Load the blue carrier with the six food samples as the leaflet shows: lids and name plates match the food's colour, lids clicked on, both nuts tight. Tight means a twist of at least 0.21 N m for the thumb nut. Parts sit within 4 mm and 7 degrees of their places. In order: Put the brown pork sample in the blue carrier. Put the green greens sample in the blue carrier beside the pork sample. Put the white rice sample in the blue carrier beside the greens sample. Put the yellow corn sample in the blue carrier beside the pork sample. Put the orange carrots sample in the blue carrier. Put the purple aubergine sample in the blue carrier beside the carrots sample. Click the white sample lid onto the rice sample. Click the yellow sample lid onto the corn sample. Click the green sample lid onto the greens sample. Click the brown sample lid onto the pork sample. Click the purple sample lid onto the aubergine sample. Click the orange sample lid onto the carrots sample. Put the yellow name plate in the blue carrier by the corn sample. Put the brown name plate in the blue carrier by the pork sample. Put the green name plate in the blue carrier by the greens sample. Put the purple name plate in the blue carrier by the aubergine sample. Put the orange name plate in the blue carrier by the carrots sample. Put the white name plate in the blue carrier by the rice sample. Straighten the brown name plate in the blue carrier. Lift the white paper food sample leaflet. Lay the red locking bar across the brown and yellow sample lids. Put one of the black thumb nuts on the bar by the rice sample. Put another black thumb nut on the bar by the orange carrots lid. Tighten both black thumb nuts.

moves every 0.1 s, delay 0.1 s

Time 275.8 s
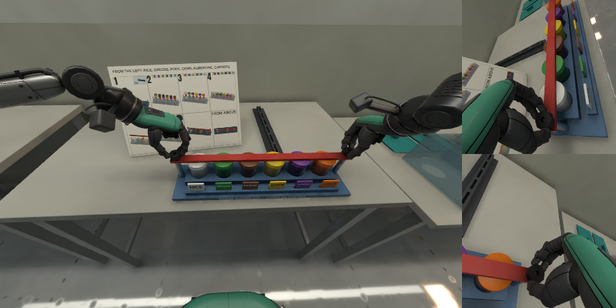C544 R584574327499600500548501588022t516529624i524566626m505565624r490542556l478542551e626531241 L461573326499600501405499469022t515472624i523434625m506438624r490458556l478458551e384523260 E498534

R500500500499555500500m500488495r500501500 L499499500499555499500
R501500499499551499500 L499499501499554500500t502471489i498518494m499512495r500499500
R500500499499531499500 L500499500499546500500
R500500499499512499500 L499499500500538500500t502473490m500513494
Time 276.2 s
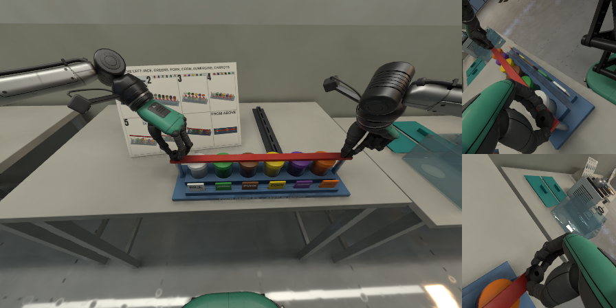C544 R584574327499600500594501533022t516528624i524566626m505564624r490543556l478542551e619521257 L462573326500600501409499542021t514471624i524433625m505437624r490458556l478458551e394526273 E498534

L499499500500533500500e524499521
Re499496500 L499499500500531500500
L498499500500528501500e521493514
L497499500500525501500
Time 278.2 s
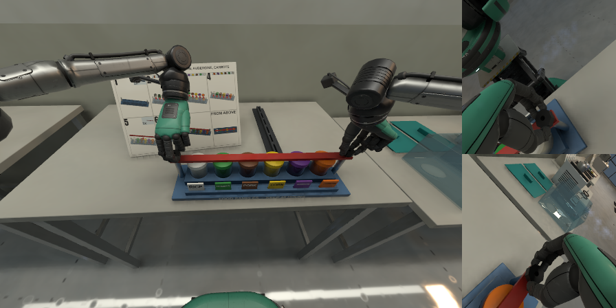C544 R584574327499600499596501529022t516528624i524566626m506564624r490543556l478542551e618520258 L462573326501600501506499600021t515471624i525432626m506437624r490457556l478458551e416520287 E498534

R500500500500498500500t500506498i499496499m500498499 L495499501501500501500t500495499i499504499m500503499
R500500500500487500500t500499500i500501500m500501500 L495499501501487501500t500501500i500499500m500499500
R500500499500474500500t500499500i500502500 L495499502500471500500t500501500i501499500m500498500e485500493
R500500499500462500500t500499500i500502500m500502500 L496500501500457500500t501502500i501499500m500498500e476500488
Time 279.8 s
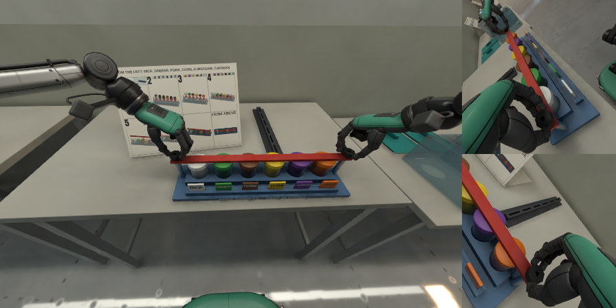C544 R584574328499600500454500589025t515526625i525566627m506566627r490540566l479539559e628537229 L461573326499600500400499503023t515471624i524432625m506435624r490460564l479461558e388519264 E498534

R500500498500503500500t503525491i498488495m499491494r500500497l500500497 L501499499500517500500t502483494i499511497m500506498r500500497l501499497
R500499499500512501500t503529489i498483494m499486494r500500497l501500497e499505497 L501499499500524500500t502481493i499512496m500506497r500500497
R500499499500522501500r500500497l501501497 L500499499500527500500t501478492i499514496m500507497r500500497l500500498e516500518
R500499499500532500500t504529489i497482494m500486495r500500497l501501498 L500499498500527500500t498475490i498516495m500507497r500500497l500500498
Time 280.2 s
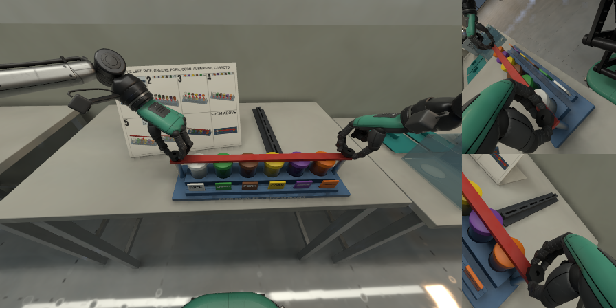C544 R584574327498600500469500595021t514529623i525566625m506565624r490540563l479539556e628538228 L461573326499600501406499533022t520470624i523430625m505436624r491460560l479460554e392520270 E498534

R500499499500539499500r500500497l500500498 L500499497500526500500t496474490i498518495m501508497l500500498
R500499499500542500500t505529489r500500497l500500498 L500499497500524500500t494475490m501507497r499499498l500499498
R500499499500542500500 L499499497499522500500t493475490
R500499499500539500500r500501497l500501498 L499499497499520501500e514499511
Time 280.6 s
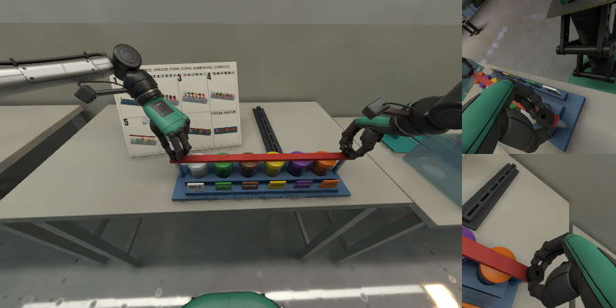C544 R584574327498600500518501598021t514529624i525566625m506565625r490540559l479540554e628536230 L462573327500600502419499559021t521470623i523430625m505437624r490459557l479459552e397521274 E498534

R500499499500536500500 L498499497500519501500t497474490i498522494m501509497r500498499l500499499
R500499499500533500500e492482528 L497499496500517501500
R500499499499530500500t505530488m499488495r500501499l500501499 L497499496500516501500t497474490i499524493
R500499499499527500500 L496499496500515501500
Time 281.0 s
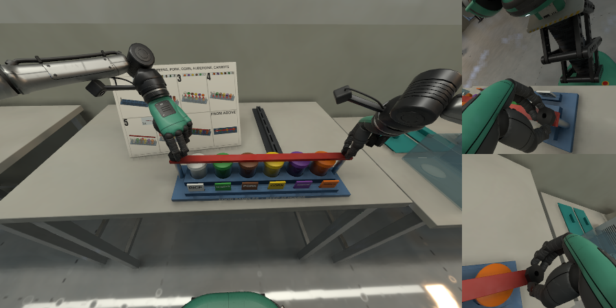C544 R584575327498600500567501574021t514528624i525565625m506564624r490541557l478541552e625528244 L462574327500600502438499578018t517467623i523429626m505441624r490458556l478458551e403521279 E498534

R500499499499525500500e490484524 L496499497500514501500e505501503
R500499499499523499500m500489496r500501499 L495499497499513501500e508498505
R500499499500521499500 L495499497499512501500
R499499499500519499500 L495499497500511501500
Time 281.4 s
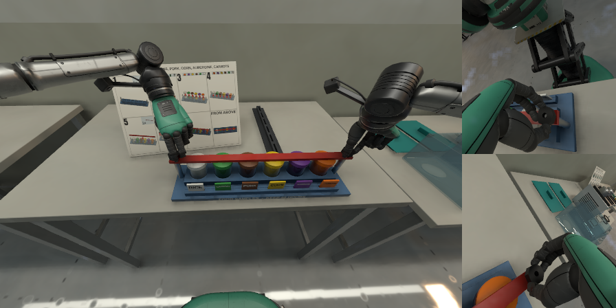C544 R584574327499600500586501551021t514528624i525565625m506564625r490542556l478542551e622523251 L462573326501600502450499586017t517467623i524429626m505441624r490458556l478458551e406521281 E498534

R500499499499517500500 L494499497500509501500t495474489m501505498
R500499499499516500500 L494499497500506501500
R500499499500515500500
R500499499500514500500t508531488r499501500
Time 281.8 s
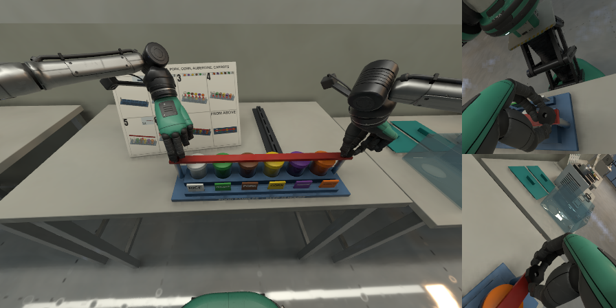C544 R584574327500600500596500529021t513528624i525565625m506564625r490542556l478542551e618520257 L463573326501600502457498590017t518468623i524429626m505442624r490458556l478458551e408520282 E498534

R500499499499513500500 Lt493474489i497525492m501504498
R500499499499512500500 Lt509476490i497522494m500510495
R499499499500511500500
R500499499500509500500 Lt511485494i497521494m500510495
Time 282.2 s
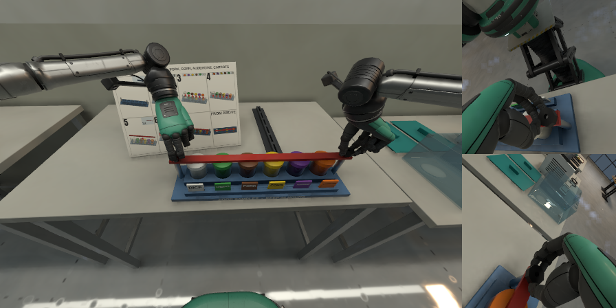C544 R584574327500600500599500512021t513528624i525564625m506564625r490543556l478542551e616519261 L463573326501600502458498591000t507453618i524432626m506443623r490458556l478458551e408521283 E498534

R500499499499508500500t510531487 Lt510487495m500509496
Lt510490496i498519494m500508496
Lt509494498i499517495m500506497
Lt509497500i499515496m500505498
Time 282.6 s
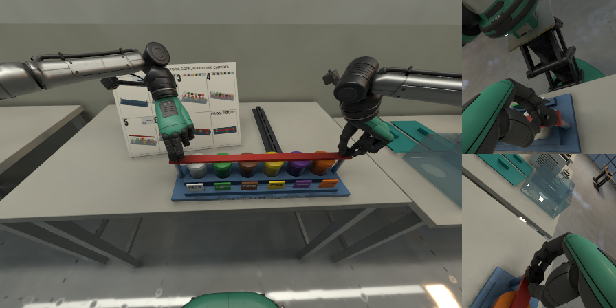C544 R584574327500600500600500504021t513528624i525564625m506564625r490543556l478542551e614519263 L463573326501600502459498591000t507453618i524433626m506443624r490458556l478458551e408520283 E498534

Lt509500501i498513496m500503498
R499499499500502500500 L491501500t508501502i498513497m500502499
R499499499500507501500 L495500501t508505502i499510497m500500499r500500502l500501501
R500499499499512501500 L498500501t507511504i500507498m500497500r500501503l501501503
R499499500499514501500t511531487e494496507 L497500500t506520505i500499499m500490501r500502508l501502507
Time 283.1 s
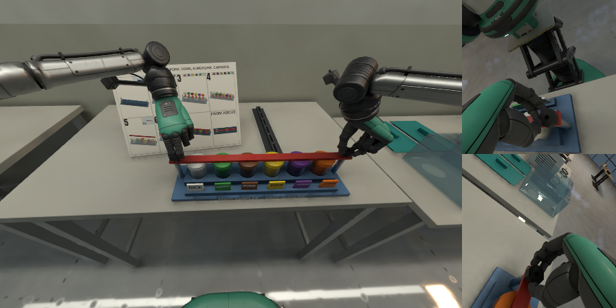C544 R584574327500600500600500500021t513528624i525564625m506564625r490543556l478542551e614519264 L463572326501600502459498591002t507454619i524433627m506442624r490458556l478459551e408520283 E498534

R499499500499515500500e492492508 L494501499t506527505i499492499m500484502r500501505l500501505
R499499499500514500500e492489506 L491502498499500501500t507533504i499488499m500484501
R499499500500513500500 L491503497498500501500t508526501r500500502l500500502
R500499500500512501500 Lt503507500i500496500m500496500
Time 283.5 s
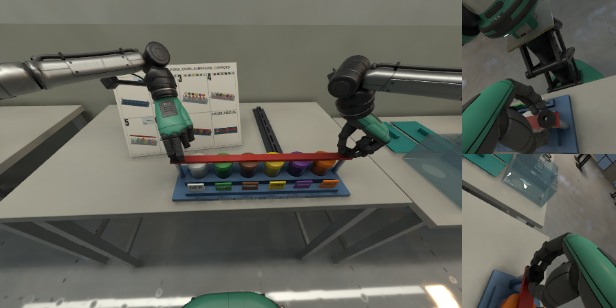C544 R584574327500600500598500481021t513529623i525565625m507564625r490543556l478542551e612516267 L462573325500600502459498591039t513480624i523426625m506427626r490459563l478460557e408520282 E498534

R500499499500511501500t512531487i496483494 L499499498500497501500t500496500i501500500r500500502
R500499499500510500500 L500499499500485500500t498493500i500501500r500500502l500500501
R500499499500509500500 L500499499500470500500i500501500e479500486
R500499499500507500500t514531487 L499500499500457500500
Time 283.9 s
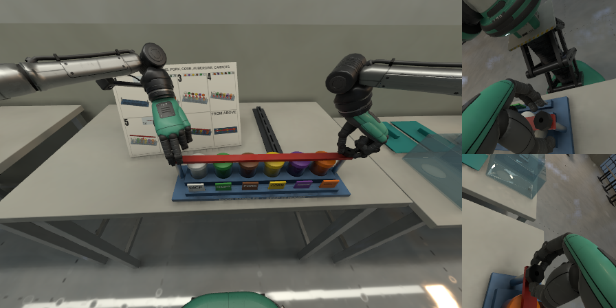C544 R584574327499600500594501466021t512529623i525565625m507565625r490543556l478542551e610516269 L461573325499600501452499588048t516485624i524422625m507422625r490459565l478460559e406521281 E498534

R500499499500506501500 L499499499500450500500e465496470
L500498500500447499500
L500498499500446499500
Rt515531487m499487494e500501500 L500500499501446499500e470496462
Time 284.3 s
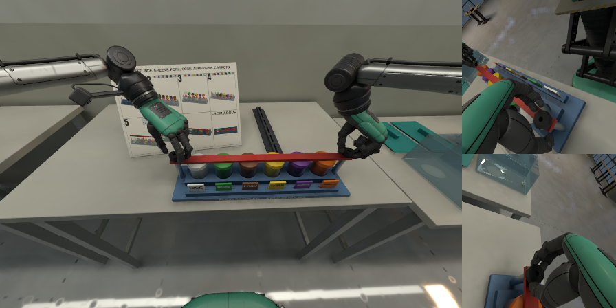C544 R584574327499600500592501460021t512529623i525565625m507565625r490543556l478542551e609516270 L461573325499600499408499538047t515484624i524422625m507422625r490459566l478460559e393520270 E498534

L500499499501446499500
R501499499 L500499499501449499500
L500498499501451500500e489487474
Rt516531487i496482494m499488495 L501499499501454500500
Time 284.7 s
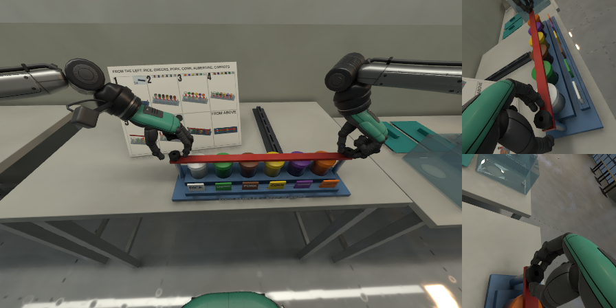C544 R584574327499600500592501460021t512529623i525565625m507564625r490543556l478542551e609516270 L461573325501600499410500456047t515484624i524422625m507422625r490459566l478460559e382516254 E498534

L501499499501456500500
L501499499501458500500e499500498
L500498500501462500500
L500499501501469500500
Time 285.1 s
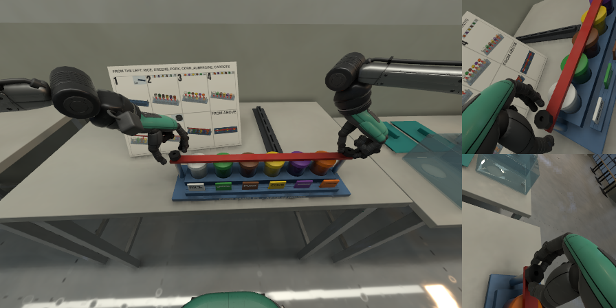C544 R584574327499600500592501460021t513528623i525565625m506564625r490543556l478542551e609516270 L461573324502600500446501416047t515484624i524422625m507422625r490459566l478460559e381513251 E498534

L501499501501482500500
hold
Rt516532486
hold
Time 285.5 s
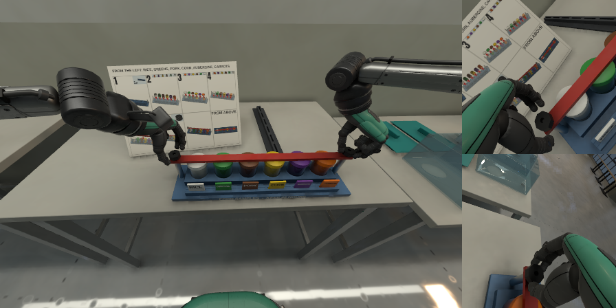C544 R584574327499600500592501460021t513528623i524565625m506564625r490543556l478542551e609516269 L461572325503600501472502404047t515484624i524422625m507422625r490459566l478460559e383513253 E498534

hold
hold
L500500499
L501500498
hold
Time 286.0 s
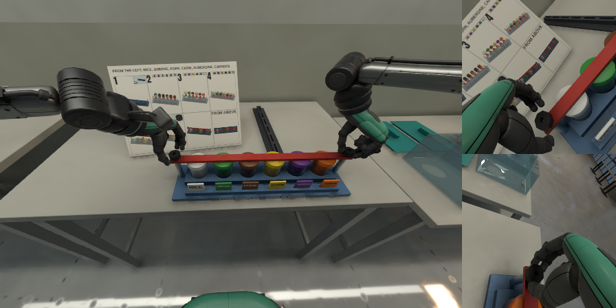C544 R584574327499600500592501460021t514528623i525565626m506564625r490543556l478542551e610516269 L461572324502600501472502404047t515484624i524422625m507422625r490459566l478460559e383513253 E498534

hold
R501499500500500500500t513529489i497483494m499490496 L501500500500503502500
R501499500500497499500t507514496i498492498m500495498 L502501501500506503500t500498500i500502500m500503500
R501499500500486499500t500499500i500501500m501500500e504497494 Lt500492500i500508500m500509500
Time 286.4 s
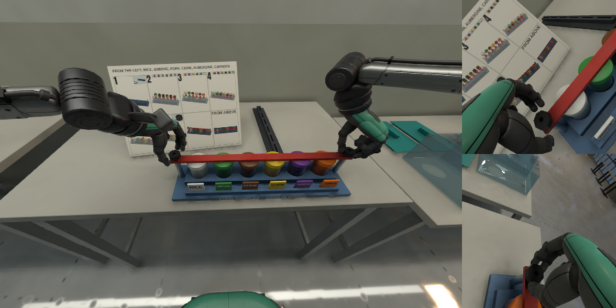C544 R584574327499600500592501461021t514528624i525565625m506564625r490543556l478542551e610516269 L462573324501600501469501405047t515484624i524423625m507423625r490459566l478460559e383512253 E498534

R501499500500473500500m500501500 Lt500489500i500512500m500512500
R500500500500460500500t500499500i500502500m500502500 Lt500489500i500512500m500513500
R500500500500453500500t500499500i500502500m500503500e522506470 Lt500490500i500511500m500506500
R500500500500449500500t500497500i500503500m500504500 Lt500500499i500501500m500502499
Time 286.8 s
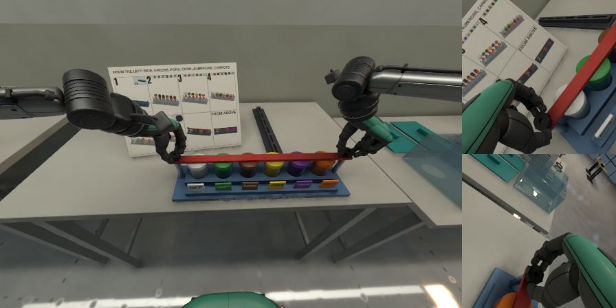C544 R584574327500600499600500505027t514525624i525568626m506566625r490543556l478542551e613516265 L462573325500600501467501406026t515475625i524434626m507434626r490459566l478460559e383512254 E498534

R500499499500449500500t500492500i499508500m500510500r500498503l501498502 Lt501488496i499504498m499507496r500500498l501500499
R501499499500449500500t501491500r501497504l501497503 Lt503476492i498510496m499513494r500500497l501500498
R501499499501449500500t501495500r500498507l500498505 L500499499t503473491i498512496m499514494l501500497
R501500499501449500500 Lt503472490i498513496m500514494r500500497
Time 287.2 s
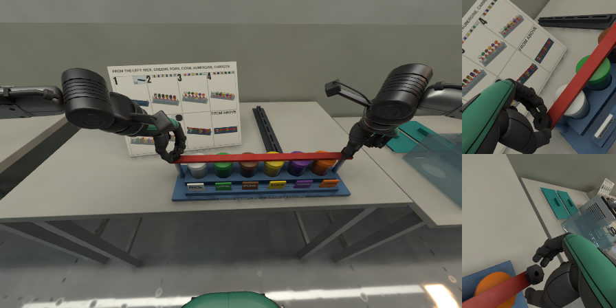C544 R584574327500600499564501577044t515517624i524576626m506576625r490540561l478539555e625527244 L462573325500600501467501406023t515473624i524435625m506434625r490459564l479460557e383512254 E498534

R500500499500451500500t500505500i500495499m500497500r500500505l500500505 Lt503471489i498514495m500516493r500500497l500500498
R500500499500460500500t500510500i500490499m500491500r500500503 Lr500500497l500500498
R501499500501472501500t500512500i500487500m500489500l501500502 Lr500500497l500499498
R501500500501486502500t500510500i500489500m500488500 Lr500500497l500499498
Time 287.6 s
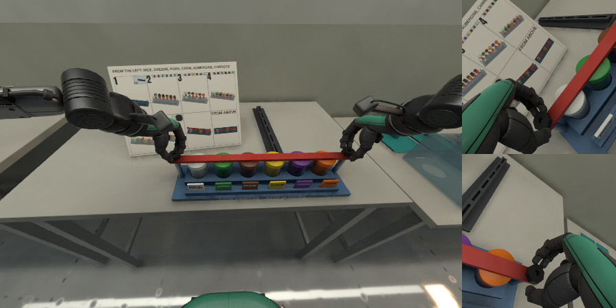C544 R584574327500600500512500599028t515526624i524568626m506568625r490540566l478539559e628536231 L462573325500600501467501406023t515473624i524436625m507434625r490460560l479460554e383512254 E498534

Rt500506500i500499500m500496500
R500501499499500501500t501509497i499495497m500498498r500500499l500500499 Lr500499498l500499498
R499501499499501501500t502521493i498488496m500493496r500500497l500500497
Rt502524491i498485495m500490495l501500497
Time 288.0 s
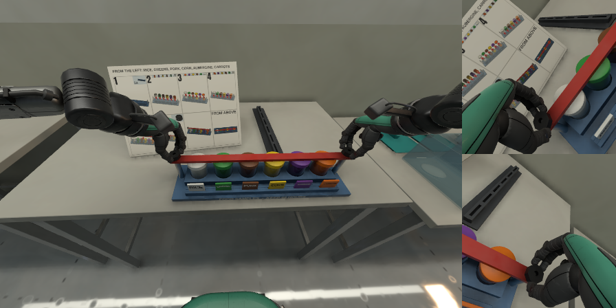C544 R584574327498600500508500600023t515528624i524567625m506565624r490540565l478539558e628536231 L462573325500600501467501406023t515473624i524436625m507434625r490459558l478459552e383512254 E498534

R500500499500502500500t502518494i498488497m500493497r500500497l501501497 L500499500500502500500r499499499l500499499
R500499499500508500500t502521493i498486496m500491497r500500497l501501497 L500499500500508500500
R500499499500515500500t502524491i497485495m500490496 L500499500500515500500
R500500500500521500500t503520493i498486496m500491497r500500497l500500498 L500499499500520500500r500499499
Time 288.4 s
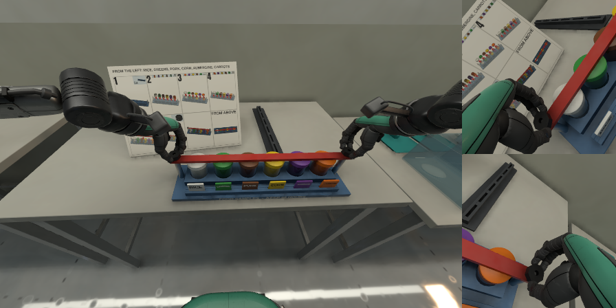C544 R584574327498600500519500598022t513529623i524567625m506566624r490540561l479540554e628535232 L462573325499600501457501410022t517472624i524436625m507435625r490458557l478458551e382514253 E498534

R500500500500523500500t504517495i498488497m499492497l500500498 L501499499500523500500t501474490i498512496m499514494
R500499500500523500500t507520493i498488496m499490496r500501497 L501499499500523499500t499473490i497513496m499514494
R501499499500521499500t509524491i497487496m499489495l500501498e496486518 L501499499500522499500t497472489i497514495m499514494
R501499499500520499500t511527490i497486496m500487495 L501499499500520500500t495472489
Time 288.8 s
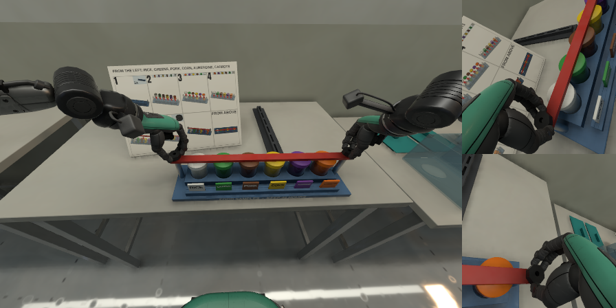C544 R584574327499600500549501587020t509530623i525565625m506565624r490541558l479540552e627531238 L462573325500600501431501427021t522472624i523435625m505437625r490457556l478458551e381517252 E498534

R501499499500519500500t513527490r500501499l500501499 L501499499500519500500t493472489i499515495
R501499499499516500500l500501499e495487515 L501499499500517500500e501504503
R500499499499514500500t516527490i497487495m498487494r500501499 L501498499500514500500t489472489m501511495
R501499499499512500500 L501498498500512500500
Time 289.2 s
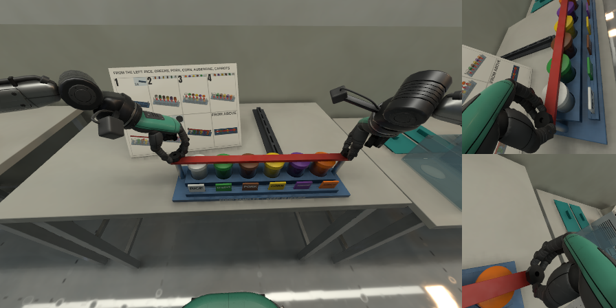C544 R584575328499600500567501574020t506530623i525564625m507566625r490542557l478541551e625527244 L462574325500600501417501445019t526471623i523435625m504439624r490457556l478458551e381519254 E498534

R501499499500511500500t519527489r499501499 L501498498500511500500t485473489
R500499499500509500500 L501498498500509500500
R500499499500507500500t520527489i496486495m500489496 L501499498500507500500t483473489
L501499498500505500500t482473488
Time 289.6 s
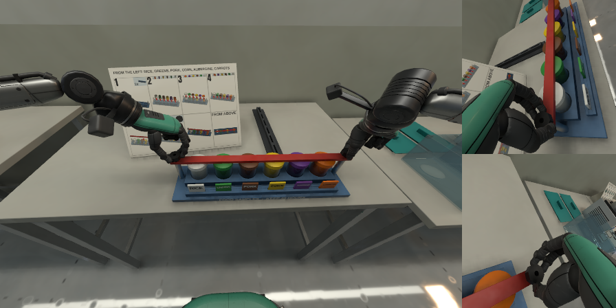C544 R584575327499600500575501566018t507531622i526565625m505564624r490543556l478542551e624525247 L462574325500600502411501454019t526471623i523435625m505439624r490457556l478458551e382520255 E498534

hold
Rt522527489i495484494m501490496r500501500
hold
Rt514521493i496487496m500493497 Lt489478492i499511496m501508496
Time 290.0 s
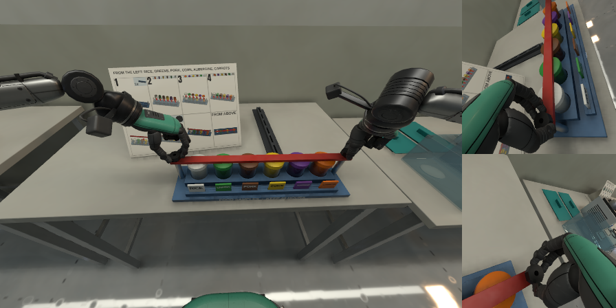C544 R584575327499600500576501565018t508531622i526565625m505563624r490543556l478542551e624525247 L462574325500600502411501455019t525471623i523435625m505439624r490457556l478458551e382520255 E498534

R500498500t506507499i498495499m499497499r500499500 L500498500t494493498i500504499m501503499
R500498499t499500500i501500500m499500500 Lt500501500i500499500m500499500
R500498499t500499500i500501500m500501500 Lt499501500i500499500
R500496499t501499500i500502500m500502500 L500496499t499501500i500498500m500498500
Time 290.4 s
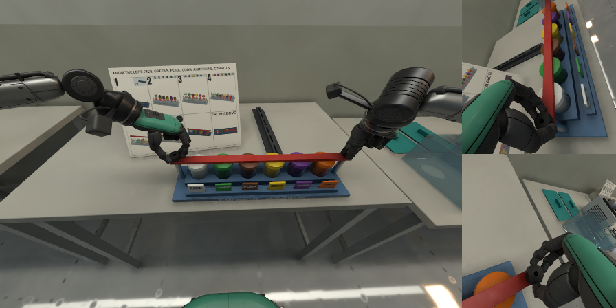C544 R584575327499600500576501565021t506529623i527566625m504564624r490542556l478542551e624525247 L462574325500600502410501456022t527473623i523434625m505437625r490457556l478458551e382520255 E498534

R500485499t501498500i499502500m500502500 L499485499t498502500i500498500m500498500
R501472498t502493500i499505500m500506500r500500501l500499501 L499471499t497505500i500495500m500493500r500501501l500501501
R505459495t505489501i499509500m501510501r500499502l501497503 L495459495t493510500i500491500m501488500r500503503l501502504
R511453490t506491501i498507500r500499506l500499504 L491454489t492508501m501490500r500502506l500501503e497488487
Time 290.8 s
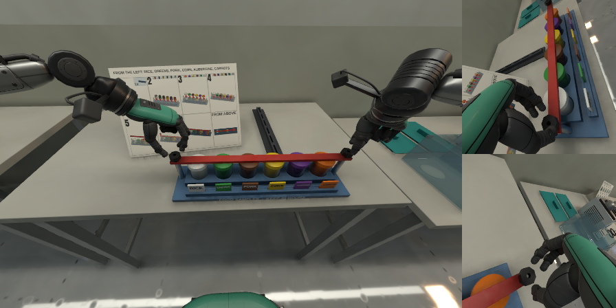C544 R585567327499600500576501565030t507525623i526571625m504569624r490542557l478541551e624524247 L461566325500600502410501456031t524477624i523430625m504432625r490458557l478458552e382519255 E498534

R518455483t505495501m501505501r500499504l501499503e504500483 L484454482t493504501i501496500m501495500l501502505
R524461477t504498501l501500505 L479460476r500500503l500500503
R525473476500501500500m501501500r500500502 L477472474t498500500r500500502l500500503
R522486478l500500503 L479485477r500500502l500500502
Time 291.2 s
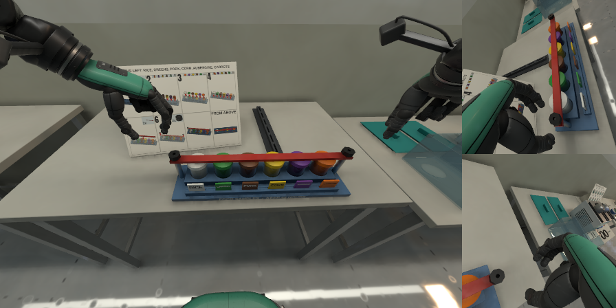C544 R593548319499600500576501565044t514517624i524576625m506576625r490541561l479539557e626524240 L454547317500600502410501456044t516483625i524424625m506424625r490460562l478460557e379515247 E498534

R514495487r500500502l500500502 L487495486t499500500r500500502
Rr500500502 Lr500500502
Rr500500502 Lr500500502l501500501
Rr500500502 L500500501
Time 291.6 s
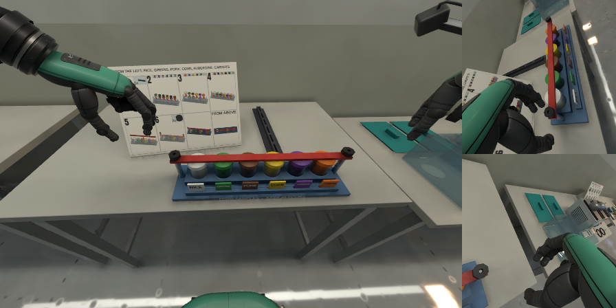C544 R597546315499600500577501564044t515517624i524576625m506576625r490541565l479539559e627529235 L450545312500600502410501457044t515483624i524424625m506424625r490460565l478460559e376519241 E498534

Ll500501501
hold
R500499499
hold
